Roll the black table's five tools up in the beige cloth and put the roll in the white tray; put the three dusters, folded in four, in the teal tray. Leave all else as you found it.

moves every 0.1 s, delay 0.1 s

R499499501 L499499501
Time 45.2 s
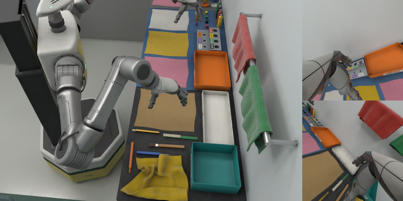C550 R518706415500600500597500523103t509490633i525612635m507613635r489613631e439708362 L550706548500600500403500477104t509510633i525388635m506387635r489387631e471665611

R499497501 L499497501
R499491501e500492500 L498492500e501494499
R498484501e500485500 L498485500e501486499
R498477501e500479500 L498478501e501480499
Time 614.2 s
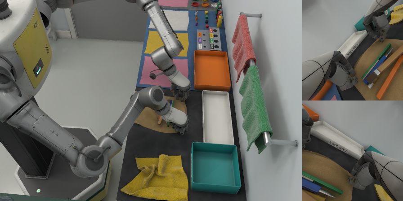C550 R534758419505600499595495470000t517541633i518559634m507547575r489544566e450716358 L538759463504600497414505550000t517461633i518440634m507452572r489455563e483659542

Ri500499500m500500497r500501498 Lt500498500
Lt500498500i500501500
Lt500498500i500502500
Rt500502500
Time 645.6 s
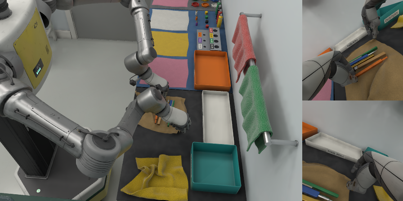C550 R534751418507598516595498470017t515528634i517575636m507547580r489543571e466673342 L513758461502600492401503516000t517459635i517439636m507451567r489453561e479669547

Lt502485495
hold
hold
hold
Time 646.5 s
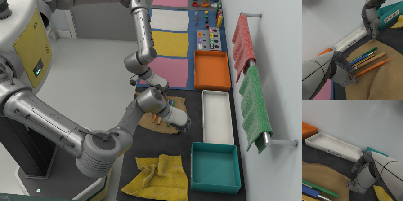C550 R534751418507598516595498470017t515528634i517575636m507547580r489543571e466673342 L513758461502600492401503516000t517460635i518438637m507451567r489453561e479669547

Lt500501500
Li500499500
Lt499505499i499495499m500500501r500501501
Li499496499m500502504r500502505
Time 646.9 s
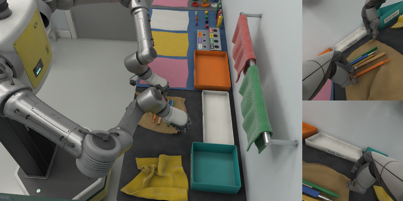C550 R534751418507598516595498470017t515528634i517575636m507547580r489543571e466673342 L513758461502600492401503516002t516462635i518436637m507451568r489453561e479669547

Lt500502499i499498499m500504506r500503507
Lm500501505r500503507
Li499501500m500500504r500501505
Lt500499500m500500503r500500504
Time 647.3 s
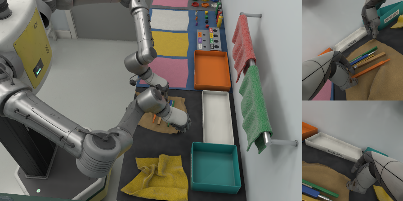C550 R534751418507598516595498470017t515528634i517575636m507547580r489543571e466673342 L513758461502600492401503516004t516464634i517434636m507453574r489457569e479669547

L498499501m500500502
Li500501500m500500502
L498499500m500500502
Lm500500502
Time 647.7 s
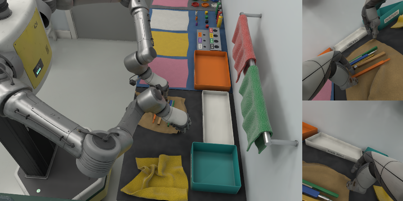C550 R534751418507598516595498470017t515528634i517575636m507547580r489543571e466673342 L513758461502600492401503516003t516464634i517435636m507454577r489456571e479669547

L498499500m500500502
Lm500500502
Lm500500502
Lm500499502
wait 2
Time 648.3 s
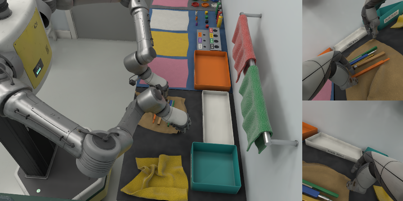C550 R534751418507598516595498470017t515528634i517575636m507547580r489543571e466673342 L513758461502600492401503516003t516464634i517435636m507453580r489456571e479669547

L499498500
L499496500
L499493500
L499491500
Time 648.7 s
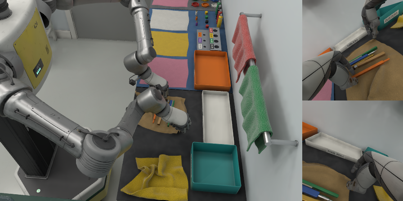C550 R534751418507598516595498470017t515528634i517575636m507547580r489543571e466673342 L513757461502600492401503516004t516464634i517435636m507453580r489456571e479668547

L499489499
L499489499
L499492500
L499496500
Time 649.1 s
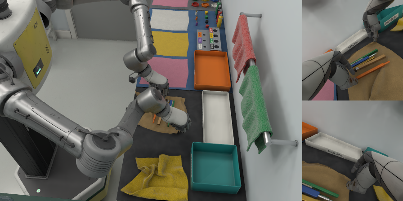C550 R534751418507598516595498470017t515528634i517575636m507547580r489543571e466673342 L513753461502600492401503516004t516464634i517435636m507453580r489456571e479665548

L499498500
hold
hold
L502498500t500503500i500497500
L506498500499501500500t499506500i499494500
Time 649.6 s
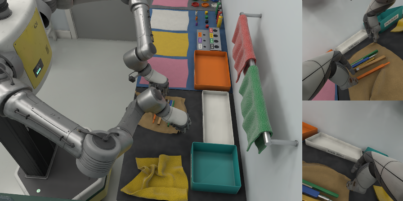C550 R534751418507598516595498470017t515528634i517575636m507547580r489543571e466673342 L513753461502600492401503516004t516464634i517435636m507453580r489456571e479665548

L515497500498501501500t499506500i499494500
L523496500496502501500
L528495499495502501500
L529496499495502500500t500499500i500500499
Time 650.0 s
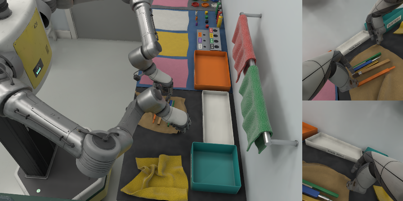C550 R534751418507598516595498470017t515528634i517575636m507547580r489543571e466673342 L520752460500599489402502518012t515470634i516429636m507453581r489456571e479663548

L526498498495502500500t500503500i500497500
L522501497496502500500i500496500
L519502497497502500500
L517502497497502500500t500502500
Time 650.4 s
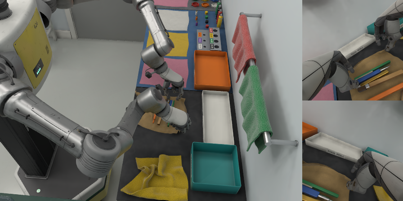C550 R534751418507598516595498470017t515528634i517575636m507547580r489543571e466673342 L531752459499599483402503521016t515472634i516427636m507453581r489456571e480663546

L515502497497501500500
L513502497498501500500
L509501498
L505500499499500500500
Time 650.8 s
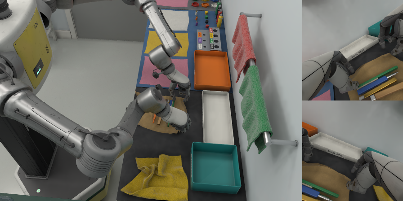C550 R534751418507598516595498470017t515528634i517575636m507547580r489543571e466673342 L538753458498598480403502522018t515473634i516426636m507453581r489456571e481664544

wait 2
L499499500
hold
Lt500501500i500499500
L498499500500500501500t500502500i500498500e502498496
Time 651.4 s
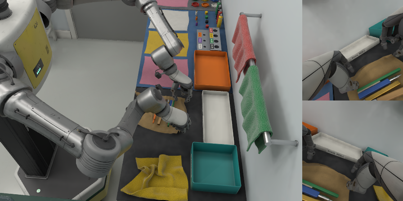C550 R534751418507598516595498470017t515528634i517575636m507547580r489543571e466673342 L539753457498598479403502522018t515473634i516426636m507453581r489456571e481664544

L496499500501500502500e503497494
L494498499501500506500e504493493
L492498498502499509500e504494492
L490498499503499512500
